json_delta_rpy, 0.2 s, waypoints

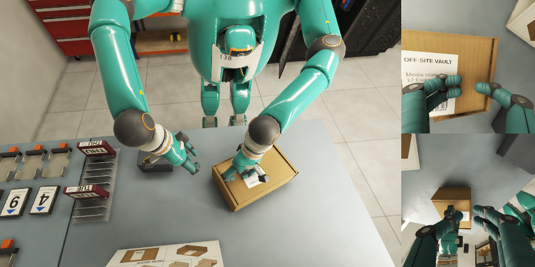R 571 -187 206, -10 42 -90, -91 -40 -8, 17, tips 0 -18 145, 12 17 147, -12 17 147. L 593 -55 93, 15 -19 -97, 37 -90 23, 20, tips 0 19 130, 12 -18 131, -12 -17 131. Base. Camera 804 -164 717, -53 0 -85, 5 100 -3

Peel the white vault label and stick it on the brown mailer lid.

{"right": {"position": {"x": 0.2, "y": -0.3, "z": 0.5}, "thumb": {"thumb_x": 0.0, "thumb_y": -0.1, "thumb_z": 0.0}, "index": {"index_x": 0.0, "index_y": 0.7, "index_z": -0.2}, "middle": {"middle_x": 0.0, "middle_y": -0.1, "middle_z": 0.0}}, "left": {"position": {"x": -24.0, "y": -10.1, "z": -5.0}, "rotation": {"roll": -0.3, "pitch": -0.1, "yaw": 0.1}, "grip": 0.18, "thumb": {"thumb_x": 0.0, "thumb_y": -0.1, "thumb_z": 0.0}, "index": {"index_x": 0.0, "index_y": 0.2, "index_z": -0.1}, "middle": {"middle_x": 0.0, "middle_y": -4.8, "middle_z": 4.2}}, "base": {"forward": -0.2, "left": 0.0, "turn_left": 0.0}}
